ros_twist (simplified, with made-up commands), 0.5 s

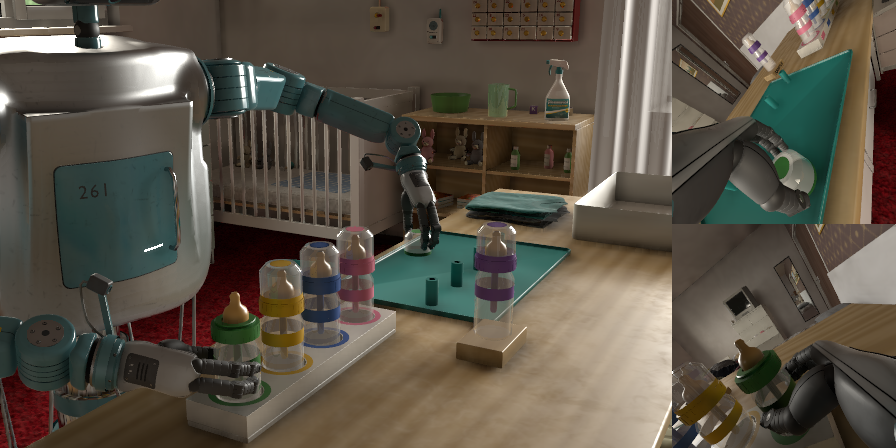R 507 -50 874, 6 96 -26, 100 -6 0, 48, tips 15 13 124, 21 75 125, 4 76 125. L 197 632 836, 0 0 -100, -93 36 0, 62, tips 15 -8 124, 21 -85 125, 4 -85 126. Base. Camera 1260 -578 1291, -71 66 -25, 68 73 -1

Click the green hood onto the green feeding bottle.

right_twist: {linear: {x: 0.000, y: 0.000, z: 0.000}, angular: {x: 0.00, y: 0.00, z: 0.00}}
right_gripper: {position: 0.033}
right_thumb: {thumb_x: 0.000, thumb_y: 0.000, thumb_z: 0.000}
right_index: {index_x: 0.000, index_y: 0.000, index_z: 0.000}
right_middle: {middle_x: 0.000, middle_y: 0.000, middle_z: 0.000}
left_twist: {linear: {x: 0.000, y: 0.000, z: 0.000}, angular: {x: 0.00, y: 0.00, z: 0.00}}
left_gripper: {position: 0.049}
left_thumb: {thumb_x: 0.001, thumb_y: -0.006, thumb_z: 0.000}
left_index: {index_x: 0.000, index_y: 0.017, index_z: 0.000}
left_middle: {middle_x: 0.000, middle_y: 0.016, middle_z: 0.000}
cmd_vel: {linear: {x: 0.000, y: 0.000}, angular: {z: 0.000}}
